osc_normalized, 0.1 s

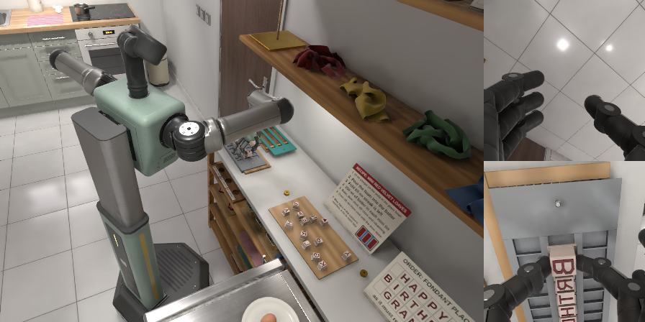R 538 -140 98, -6 3 -100, -91 41 6, 17, tips 0 -19 144, 23 78 145, 0 16 145, -23 78 145. L 250 700 -5, -1 0 -100, -19 98 0, 40, tips 0 29 145, 23 -28 147, 0 -28 147, -23 -28 147. Base. Camera -474 -856 1104, 60 45 -66, 64 -76 6

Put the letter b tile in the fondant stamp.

[0.001, -0.008, -0.025, 0.048, 0.007, 0.000, 0.96, 0.000, 0.000, 0.000, 0.000, 0.000, 0.000, 0.000, 0.000, 0.000, 0.000, 0.000, 0.000, 0.000, -0.002, 0.002, 0.000, 0.000, 0.000, 0.37, 0.000, 0.000, 0.000, 0.000, 0.000, 0.000, 0.000, 0.000, 0.000, 0.000, 0.000, 0.000, 0.000, 0.000, 0.000]
